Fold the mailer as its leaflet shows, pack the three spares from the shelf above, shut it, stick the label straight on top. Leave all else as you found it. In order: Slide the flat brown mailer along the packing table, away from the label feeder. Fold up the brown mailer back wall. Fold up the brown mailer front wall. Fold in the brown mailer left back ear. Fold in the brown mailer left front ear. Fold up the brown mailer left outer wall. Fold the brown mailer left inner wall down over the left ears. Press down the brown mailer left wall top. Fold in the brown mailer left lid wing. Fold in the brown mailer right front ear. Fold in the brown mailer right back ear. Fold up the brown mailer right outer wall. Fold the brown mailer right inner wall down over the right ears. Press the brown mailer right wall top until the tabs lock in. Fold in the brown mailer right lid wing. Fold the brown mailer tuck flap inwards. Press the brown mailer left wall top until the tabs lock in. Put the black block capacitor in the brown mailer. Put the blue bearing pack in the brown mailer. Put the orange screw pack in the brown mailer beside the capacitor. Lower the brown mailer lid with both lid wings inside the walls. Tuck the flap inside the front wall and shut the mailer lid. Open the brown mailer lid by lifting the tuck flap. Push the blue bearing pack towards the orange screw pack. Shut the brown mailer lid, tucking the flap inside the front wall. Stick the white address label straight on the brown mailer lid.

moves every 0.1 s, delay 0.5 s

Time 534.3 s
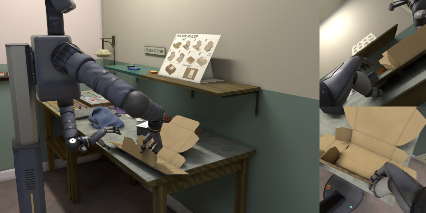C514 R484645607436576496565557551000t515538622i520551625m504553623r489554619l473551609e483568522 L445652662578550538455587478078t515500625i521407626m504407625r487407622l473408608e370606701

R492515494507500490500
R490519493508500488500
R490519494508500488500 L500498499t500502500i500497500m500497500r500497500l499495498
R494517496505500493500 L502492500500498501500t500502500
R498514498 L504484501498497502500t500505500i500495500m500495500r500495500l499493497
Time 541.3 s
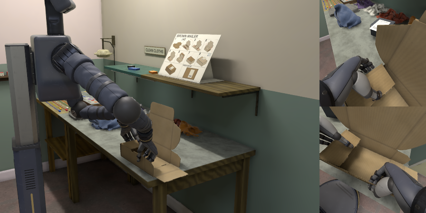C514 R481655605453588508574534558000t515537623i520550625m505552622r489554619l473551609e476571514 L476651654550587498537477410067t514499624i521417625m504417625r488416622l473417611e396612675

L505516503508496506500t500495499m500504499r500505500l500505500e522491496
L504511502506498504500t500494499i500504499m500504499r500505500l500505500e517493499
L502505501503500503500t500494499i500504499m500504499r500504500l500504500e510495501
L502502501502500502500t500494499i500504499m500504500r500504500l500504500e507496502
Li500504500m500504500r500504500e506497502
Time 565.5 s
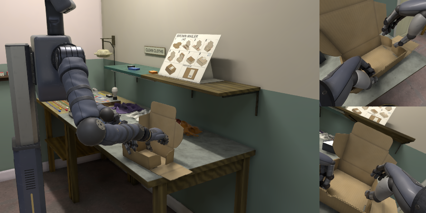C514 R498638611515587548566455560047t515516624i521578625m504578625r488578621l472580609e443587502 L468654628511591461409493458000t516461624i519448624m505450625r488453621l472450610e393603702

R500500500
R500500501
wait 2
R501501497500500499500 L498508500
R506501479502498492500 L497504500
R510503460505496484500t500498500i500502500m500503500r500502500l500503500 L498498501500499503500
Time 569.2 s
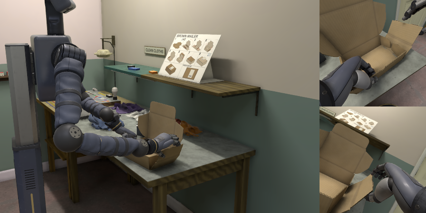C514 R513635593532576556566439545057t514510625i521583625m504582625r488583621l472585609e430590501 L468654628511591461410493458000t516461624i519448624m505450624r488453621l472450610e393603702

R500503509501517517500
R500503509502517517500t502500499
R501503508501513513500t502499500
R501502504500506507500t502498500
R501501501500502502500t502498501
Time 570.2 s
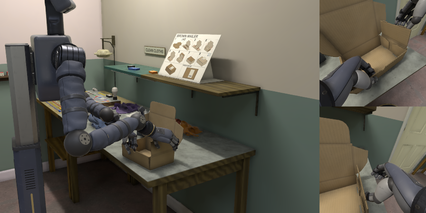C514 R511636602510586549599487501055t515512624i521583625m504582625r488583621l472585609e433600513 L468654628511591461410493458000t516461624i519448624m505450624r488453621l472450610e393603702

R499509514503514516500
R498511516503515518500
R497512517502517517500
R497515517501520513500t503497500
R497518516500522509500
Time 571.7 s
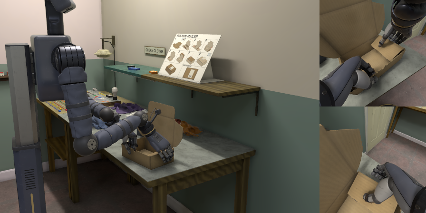C514 R510653617514588545574521436057t516509624i521581625m504582625r488581621l472583609e432614550 L468654628511591461410493458000t517461624i519448624m505450624r488454621l472450610e393603702

R503508501496501497500t500507499i500495499e505499504
R501505500498500499500t500509499i500495499m500496500r500496501l500497500
R501504501499500499500t501510498i500495499m500496499l500497500
R501505500499500499500t501511499i500496500m500496500r500496501l500497500
R501505500499500499500t501512498i500496500m500496500r500496500l500497500
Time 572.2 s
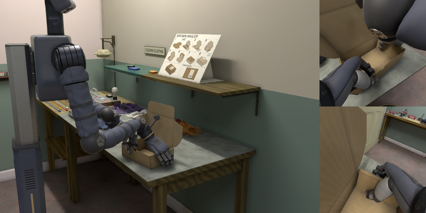C514 R511660618525592531570505429042t515519624i521575625m504577625r488574621l472576609e438613553 L468654628511591461410493458000t517461624i519448624m505450625r488454621l472450610e393603702

R501505500499500499500t501512498i500496500m500496500r500495500l500497500
R502505500499500499500t501514497i500495499m500496499r499494500l500497500
R502504499499500499500t501515497i500495499m500496499l500497500
R502504499498500499500t502515497i500495499m500496500r499495500l500497500
R503505499498500499500t502516496i500494499m500497500
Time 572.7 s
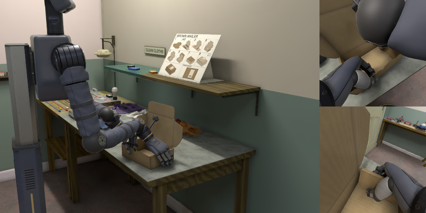C514 R511660618528592528570500428031t515524624i521569625m504571625r488572622l472571609e438613553 L468654628511591461410493458000t517461624i519448624m505450625r488454621l472450610e393603702

R503505499499500498500t502517496i500493499m500497500r500497500l500498500
R503504498501500500500t502518495i500492498m500498499
R504503497504501505500t502518495r500499500
R505503496507501508500t502519494i499491497m500498499
R505503496509500509500t503522493i499489497m500496499r500498500l500498500
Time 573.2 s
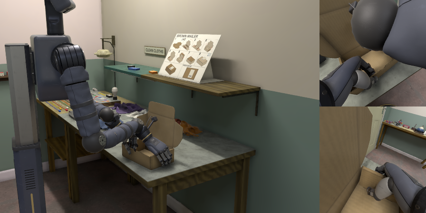C514 R511660618531592525570496429023t515528623i521565624m504565624r487566622l472567609e438613554 L468654628511591461410493458000t517460624i519448624m505449625r488454621l472450610e393603702

R505502497509500509500t504522493i499489497m500496499r500497500l500497500
R504502498510500509500t504522493i500490497m500496499r500497501
R503501498510500509500t504520493i500490497m500496500r500496501l500497500
R503501498510500509500t504520492i500489496m500495499r500497501l500497500
R503501498510500510500t504519492i499488496m500494499r500497499l500497500
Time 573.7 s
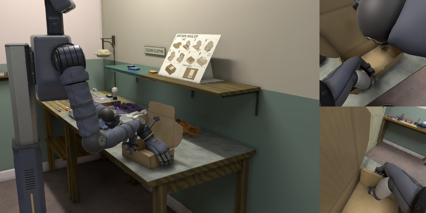C514 R512660617523592533569508428016t513532623i521562624m504563623r488564621l473566609e438613552 L468654627511591461410493458000t517461624i519448624m505450625r488454621l472450610e393603702

R502500499510500510500t504521491i499487496m500494498r500497499l500497500e505498492
R502501499t505524490m500493498
R500501500498500497500t506526488i500487495m500492497l500498500
R499501501492500491500t506528487
R499502502490500490500t506529486i499486494m501491497l500498500
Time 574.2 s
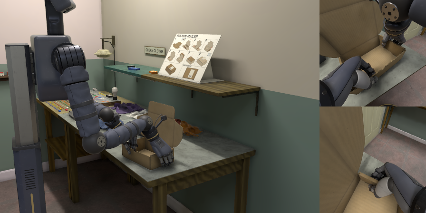C514 R513660617508588548566531431006t514538622i521557623m504559623r488560621l473561609e439612549 L468654627511591461409493458000t517461624i519448624m505450625r488454621l472450610e393603702

R500502501492500492500t506530485i499485494
R501502501496500496500t506531484i499484493m501492497
hold
R502502500500500500500
hold
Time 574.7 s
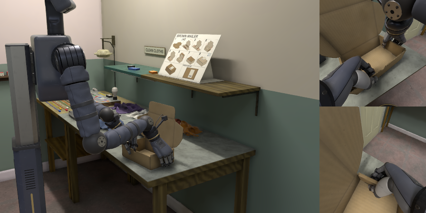C514 R513660616515590541568520430005t514538623i521556624m504558624r488558621l473558609e439612550 L468654627511591461410493458000t517461624i519448624m505450625r488454621l472450610e393603702

hold
R503502500499499498500t503518493i498490496m500495498r500499500
R503501500497498497500t500502500i500499500m500499500r500499500
R504501500497498496500t500499500i500501500m500501500r500501500l500501500
R504501500497498496500
R504501499497498495500t501500499i500502500m500502500r500503500l500502500
R504500499496497495500t501502499i500501500m500501500r500502500
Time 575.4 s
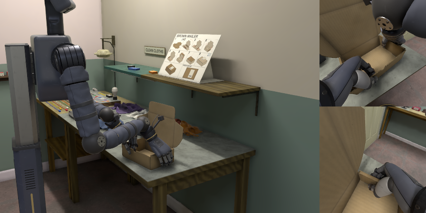C514 R513660616518591539569517429004t515538623i522556624m504557624r488558621l473557609e439613550 L468654627511591461410493458000t517461624i519448624m505450625r488454621l472450610e393603702

R503499500495494492500t501500499i500502500m500503500r500504500l500504500
R503499500494491487500t501498499i500504500m500505500r500505500l500507500 Lt502466482i500518491m500510495
R503498500493488483500t502497500i500505501m500506501r500505501l500508500
R503498501492486481500t502496500i499507501m500506501r500506501l500509500e502496484
R502497503492486481500t502497501i499506501m500504501
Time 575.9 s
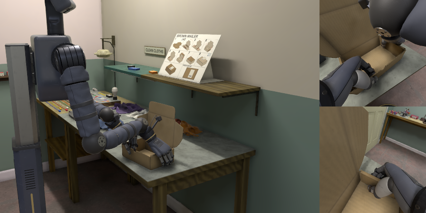C514 R514660616524591534572507431011t514532623i522558624m504559624r488559620l473558609e439613550 L468654627511591461409493458000t517461624i519448624m505450625r488454621l472450610e393603702

R501498502494486481500t501498501m500503501
R500501500500487484500
R500505499507489488500
R500508498509492493500
R500513496508495497500t499502500
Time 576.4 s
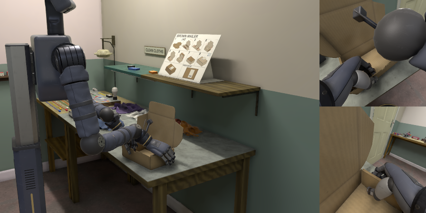C514 R515659616542586529582477448024t515526624i522565625m504565625r488566621l473568609e439611543 L468654628511591461410493458000t517461624i521448624m503450624r488454621l472450610e393603702

R502517495509497497500
R502519496510498495500
R501519496508499494500
hold
hold
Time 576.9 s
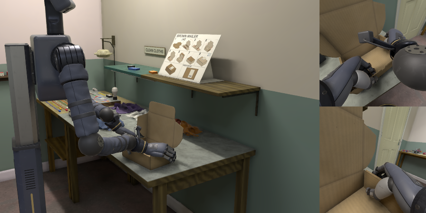C514 R516657617553574540584460463028t516524625i521567625m504567625r488568621l472570609e439609536 L468654627511591461410493458000t517461624i521448624m503450624r488454621l472450610e393603702

R501523494
R501521494500501496500t500498500i500502500m500502500r499502500l501502500
R499509496494503500500e500502504
R496495499489504503500t500497500i500504500m500504500r500504500l501504500e501501504
R498482501494499501500t500497500i500504500m500504500r500504500 Lt503466482i498517492m501508496r500502499
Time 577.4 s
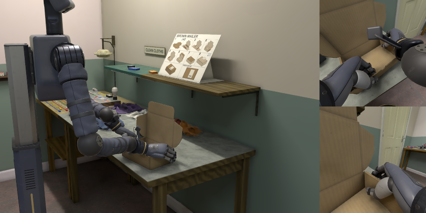C514 R516656618552571548585463463027t515526625i521567625m504568625r488568621l472570609e439609534 L468654627511591461410493458000t517461624i521448624m503450624r488454621l472450610e393603702

R499479499499493502500t500497500l500503500
R499482495500489503500t500496500i500504500m500504500r500504500l500504500
R500483494501488504500
R500484494500488505500t500495500i500505500m500505500r500505500l500505500
R500483493500488505500
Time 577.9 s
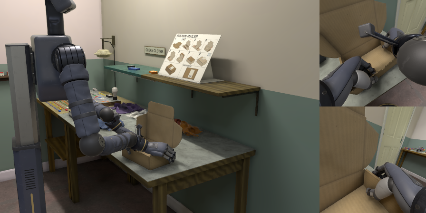C514 R514654617546580537588465466034t515523625i521571625m504571625r488572622l473574609e441608534 L468654628511591460410492458000t518461624i521448624m503451624r488454621l472450610e393603702

R505481484500489507500
R513478477501491509500e525464466
R521481485501495508500e526470480
R526487500501499507500
R529494516502502505500
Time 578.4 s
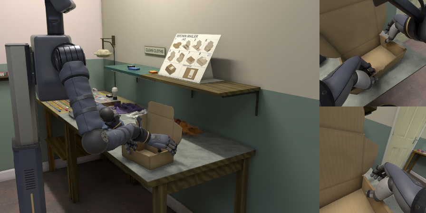C514 R513645614531584545595473486045t515517625i521577625m504577625r487578622l472579609e447600521 L468654628511591460410492458000t518461624i521448624m503451624r488454621l472450610e393603702

R526499524502505503500
R502500519501508501500
R478499509501510500500
R467499498501510500500e481513500
R467499491501508499500e481507493
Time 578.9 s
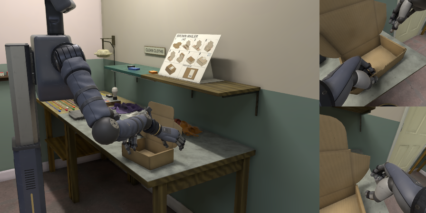C514 R523636611516586549599486492047t515516625i521578625m504578625r487578622l472580609e459589515 L468654628511591461410492458000t518461624i521448624m503451624r488454621l472450610e393603702

R470502490500502498500i500497500e482502487
R473503493500496497500e486498484 Lt502466481i498518491m502508495
R481501497499488494500i500494500e494489480
R489499499499480491500i500493500e501481477
R495497501500476492500i500493500
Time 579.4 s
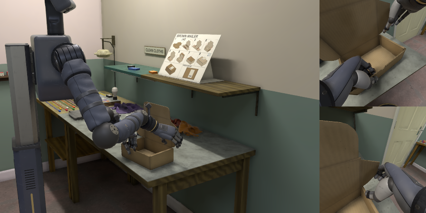C514 R513636613524584548596486476049t515516625i521582625m504578625r487578622l472580609e454596520 L468654628510591461410492458000t518461624i521448624m503451624r488454620l472450610e393603702

R498496502500475493500i500494500
R502495504501475494500i500495500
R504495505502475496500
R504496507502474498500
R504496509501474498500
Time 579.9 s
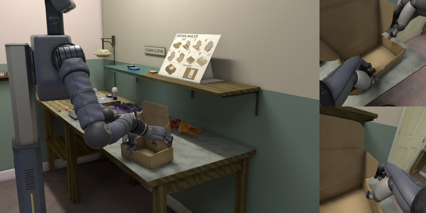C514 R506635612521582553597475501048t515516625i521578626m504578625r487578622l472580609e451590509 L468654628511591461410492458000t518461624i522448624m503451624r488454620l472450610e393603702

R505496512501475499500i501500500
R506496516501477500500i501501500
R507498523501485500500i501503500 Lt500466482m501507496
R504499526500495500500i501504500
R488494508496504498500
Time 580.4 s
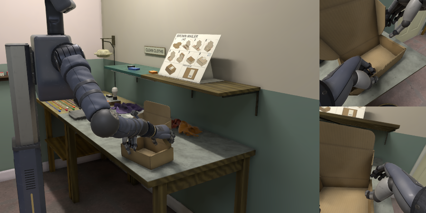C514 R506633615500581559584468544045t515516625i520574626m504578625r487578622l472580609e461577505 L468654628511591461410492458000t518461624i522448624m503451624r488455620l472450610e393603702

R472487484492511495500i502505500
R465484471491513493500
R467481473492512493500t500501500i500501500r500497500l500498500 Lt499467482i497520490
R484473491492503494500t500508499i499495500m500498500
R501466511492494497500t501517497i499490499m500496499r500495500l500495500
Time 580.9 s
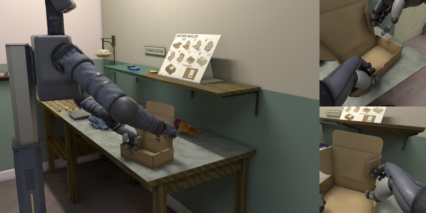C514 R506631624489582557573468560046t515516625i521575625m504578625r487578622l472580609e473570511 L468654628511591460410492458000t519460623i522447625m503452623r488456620l472450610e393603702

R509462520492489498500t502527493i499485497m500492498
R508461521492488498500t500501500i500497500m500495500r500495500l500495500
R507460519492488498500t499492502i500501501m500496501r500497500
R508460519492489498500t499493503i500503502m500501501r500495500l500496500
R509461520492489498500t500496502i500499501m500498501r500497500l500497500
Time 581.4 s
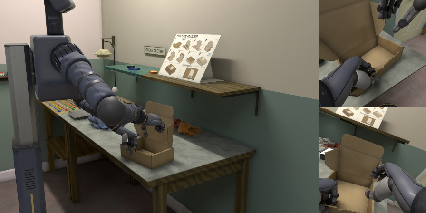C514 R495618616504590544575468558038t515523624i521574625m504576625r487575622l472578609e468566503 L468654627511591461410492458000t518460623i521447625m503451624r488455620l472450610e393603702

R510464520492489499500t501505499i500497499m500498499r500495500l500495500
R516471523494491499500t501516496i500491498m500493499l500496500
R524480527497494499500t500502500i500497500m500495500r500497500
R532491530t500509498i500495499m500497499e518494531
R534498529501499499500t499492502i500502501m500499500
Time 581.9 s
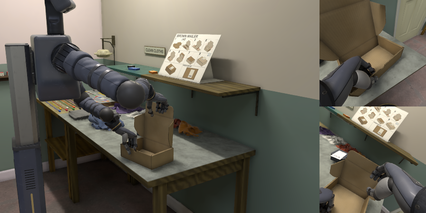C514 R499597627500595530560476577028t515527624i521569625m504571625r487569622l472571609e482554512 L468654627511591460410492458000t518460623i521447624m503451624r488455620l472450610e393603702

R522501518t500505499i500497499m500498499 Lt498467482m502506497r500502499
R508501506t499493502i500502501m500500501
Rt501504499i500498500m500499500
R501500499t500494502i500502501m500500501
R501502500t500496501
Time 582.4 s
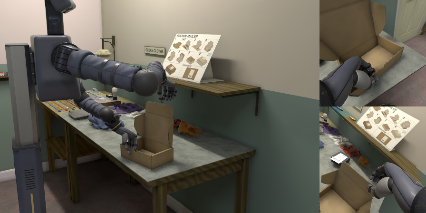C514 R513588642499597525551479584015t515534623i521563624m504565624r487565622l472568609e493549528 L468654627511591460410492458000t518460623i521447624m503451623r488455620l472450610e393603702

R499512501500496501500
R496523501500493500500
R496529499505495497500
R496528497511498494500t500505500i500496500m500496500r500496500l500496500
R497519495513499494500i500495500m500495500r500495500l500495500
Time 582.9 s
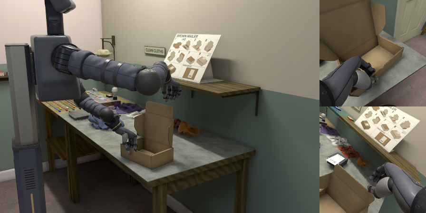C514 R514588642499597525551479583018t515531624i521564625m504564625r487565622l472568609e493550529 L468654627511591461410492458000t518460623i521447624m505450624r488456620l472450610e393603702

R498510496511500495500t500505500m500495500r500495500l500495500
R499506497510500495500t500505500i500495500m500495500r500495500l500495500
R499506498510500495500t500505500i500495500m500495500r500495500l500495500
R499506498510500495500t500505500i500495500m500495500r500495500l500495500
R499506498511500495500t500499500i500499500m500495500r500495500l501495500
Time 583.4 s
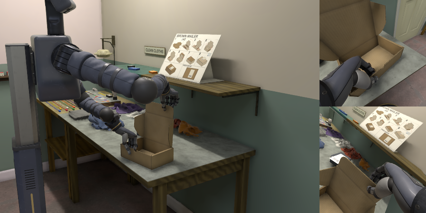C514 R512600642503593537543465583014t515532625i521561625m504562625r487562622l472565609e488558524 L468654627511591461410492458000t518460623i521447624m505450624r488456620l472450610e393603702

R497507496515500493500t500502499i500497499r500494500l501494500
R495508494519500491500t501516494i499489496m500497498
R494509493521500489500t503530487i499481493m500495496l500496500
R494510493522500489500t505538480i498475489m500493495
R495511492523501489500t505536481 Lt497468483r501502499
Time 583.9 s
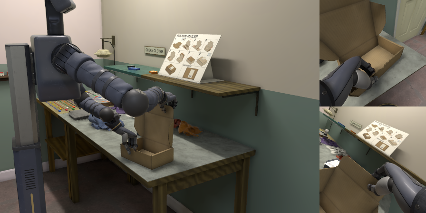C514 R511602641512583554538446575006t515536625i521559627m504554626r487555622l472557609e481568518 L468654627511591461410492458000t518460623i521447624m505450624r488456620l472450610e393603702

R494512492523501488500t505534482
R491514489522501489500t504532483m501493497
R489518487520500490500m501493496
R489523488514500493500
R491525490508500496500t503522490i496483493m500492496
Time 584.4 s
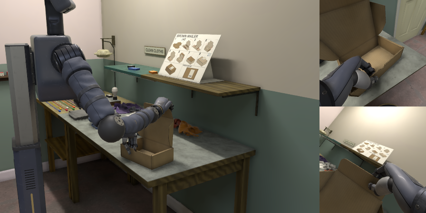C514 R508604638525553581525416548000t516540623i523557625m504551623r487550622l472552609e456592516 L468654627511591461410492458000t518460623i521447624m505450624r488456620l472450610e393603702

R496523496504500498500t501506497i498494498m500496498
R502519502t500498500i500501500m500498499r501498499l500500499
R505517504500500501500t501498500i501504501m501500500r501498499l500501500
R505517504501500501500t501498499i501505500m500501499r501500499l500502500
R504517504t501497500i501506500m500501499r500500499l501503500
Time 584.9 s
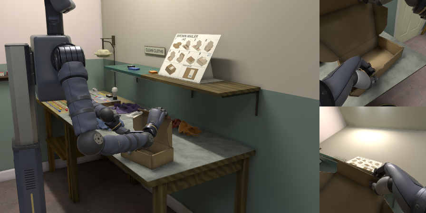C514 R502610631532522592510402520000t515544622i524557625m504555625r487554623l472553610e440603522 L468654627511591461410493458000t518460623i521447625m505450624r489456620l472450610e393603702

R504517505t500488501i499510500m500509499r500510497l500514499
R505517506t500485501i498508500m500508498r501508496l501514499
R506516506t500488501m501506498r501504495l501512499
R506515506t500496501i499501500r502499497l502509498
R505513504t500498500i498502500m501498498r502498498l501506499
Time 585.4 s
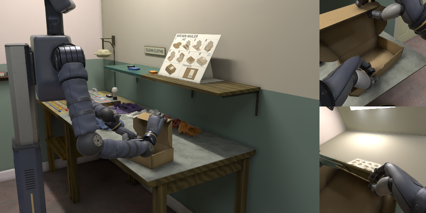C514 R502616632532517593507401516010t515537623i524561625m504563626r486564625l472558610e440606526 L468654627511591461410492458000t518460623i521447625m505450624r489456620l472450610e393603702

R499502498496501503500t500499500m500496498r501496498l500502500
R494487492492501505500t500496500i498504499m500497498r501497499l499501501
R493474489486500508500r500498500
R494468489482500510500t500494500i500505499m500501499r500501500l499503501 L498508501501500502500
R493472486483498509500t500487500i500513500m500511500r499511501l500511500
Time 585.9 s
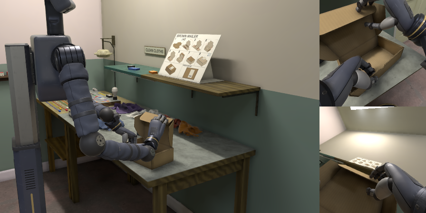C514 R504621633532518593508402516033t515525625i522570626m505576626r488576621l474575608e442607531 L468654627511591461410492458000t518460623i521447625m505450624r489456620l472450610e393603702

R492479482486496507500t500486500i501513500m500513501r499513501l500511500
R492482479487496506500
R493483479487496506500i500503500m500505501r500505501
R493484479488495506500
R493485480489495506500l500501500
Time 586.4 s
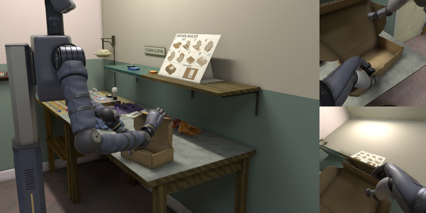C514 R499610627527544586520410540044t515518624i520577625m504576624r488576620l472579610e443595511 L468654627511591461410492458000t518460623i521447625m505450624r489456620l472450610e393603702

R496490488493497503500
R499497496l500501500
R501500500500500500500l500501500
hold
R502500500499501501500 L498507501
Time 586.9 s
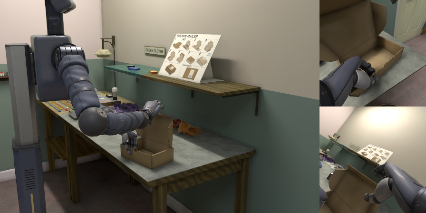C514 R494602615514565574525425561065t515507624i521587625m504587625r488587622l473588609e452570494 L468654627511591461410492458000t518460623i521447624m505450624r489456620l472450610e393603702

R505493499493505504500 L499502501
R508486498486509506500 L500496504
R510483497483511508500 L509496517500504501500
R510482497483512508500 L519497531499508500500
R510483497483513508500 L524499541500510500500e510474532
R510484496483513509500 L524500544500510501500e511471531
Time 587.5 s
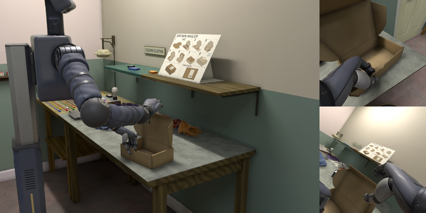C514 R495600614514570570529430565065t515507624i521587625m504587625r488587622l472589609e454565493 L468654628510592461410492458000t518460623i521447625m505450624r489456620l472450610e393603702

R510484496483512509500 L524499542500510501500e510472527
R510484496483511508500 L523499536499508500500t498475489i499515493m499506497r500502499e510476521
R511484496483512508500 L514500522499505500500t499491497i500505498m500502499r500501500
R511485496483512508500 L505501508500502500500t500501500i500499500m500499500r500499500l500499500
R511485496482512508500 Lt500502500i500498500m501498500r500498500l500497500
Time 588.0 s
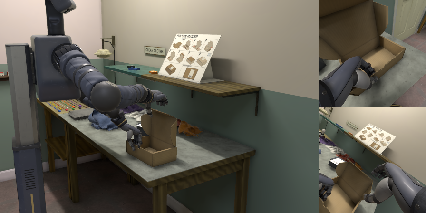C514 R499592611514589544551456573065t515507624i521587625m504587625r488587622l473589609e464553494 L475653641505592461405492468000t517460623i521447624m505450624r488455620l472450610e397593714

R510486496483511508500 L499499499501498500500t500503499i500497500m500496500r500496500l500496500
R506491498489507505500 L497490499502490497500t500503499i500496500m501495500r500495500l500495500
R502497499 L496480499503481495500t499512500i500486500m500485500r500482501l500482500
L495476501504477493500t498517501i500481501m500480501r500478501l500478500
L496477502504477493500m499483501r500482501l500483500
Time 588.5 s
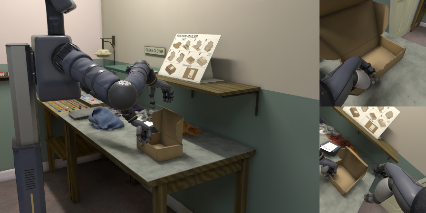C514 R504584608505599512572488569065t515507624i521587625m504587625r488587622l473589609e478556508 L483653654500592460403491478000t517463624i521446625m505449625r488454620l472450610e400587720

L499483508504476493500m499489500r500489500l501490500e494514485
L502489514504476493500m499496500r500492500l501495499
L504494518504477493500
L504497521504477493500
L504498521505477494500l500499500e503511483
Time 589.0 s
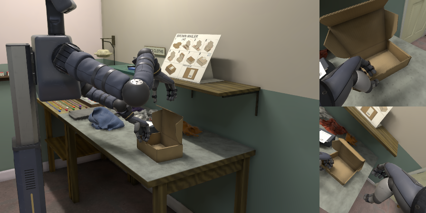C514 R506581606499600499577501563065t515507624i521587625m504587625r488587622l473589609e483556514 L482645654518593467412500453030t516476624i521430625m505432625r488435621l472430610e393594715

L505498521505476494500e506510483
L506498521504476493500e507509481
L505499521504477493500e508509480
L504499520504477494500e510508480
L504499518504478494500
